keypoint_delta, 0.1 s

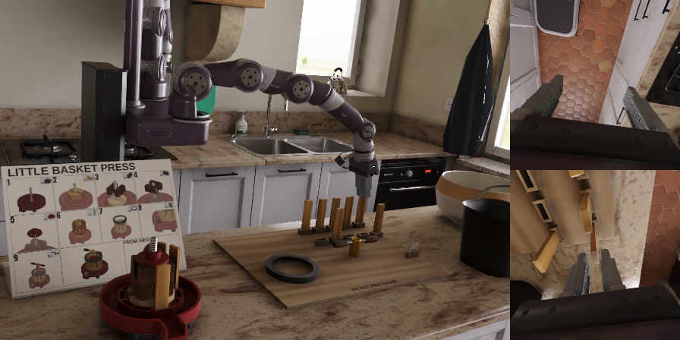R 416 488 1676, 17 98 10, -49 0 87, 22. L -355 270 2093, 0 100 0, -50 0 87, 94. Base. Camera 623, 2 26 97, 100 -10 0

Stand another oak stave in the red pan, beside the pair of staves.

R501508500500500501500500501 L500500500 B500500500
